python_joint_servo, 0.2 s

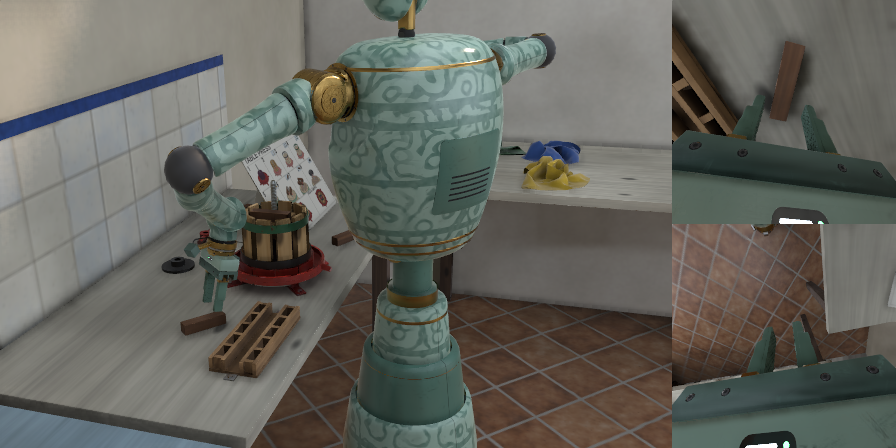R joints 121 85 -120 122 -123 105 -122, 342 -404 329, 0 -1 -100, 82 57 0, 23. L joints 4 75 -53 118 57 -79 -17, 224 428 59, 1 25 -97, 100 -8 0, 48. Torso joints 451. Base. Camera -1166 1125 821, 74 -57 -35, -61 -79 -2
right.servo_j([2.107, 1.476, -2.100, 2.123, -2.138, 1.830, -2.124])
right.gripper.move(0.023)
left.servo_j([0.067, 1.305, -0.929, 2.052, 0.998, -1.386, -0.300])
left.gripper.move(0.048)
torso.move(0.451)
base.move(0.000, 0.000, 0.000)

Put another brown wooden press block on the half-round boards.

left.servo_j([0.058, 1.251, -0.943, 1.978, 0.945, -1.347, -0.336])
